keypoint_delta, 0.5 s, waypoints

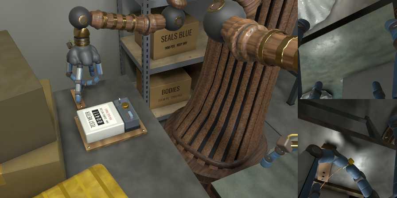R -256 761 1005, -1 98 -17, 100 0 -7, 3, tips 0 -12 161, 116 0 177, -1 11 161, -118 0 176. L 344 528 345, 0 100 0, -71 0 71, 195, tips 0 110 179, 110 0 179, 0 -110 179, -110 0 179. Camera 793, 1 64 77, 100 -1 0

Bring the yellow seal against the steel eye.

R546430491501500510491500507t500509492i500500500m502485488r503500501 L500500500
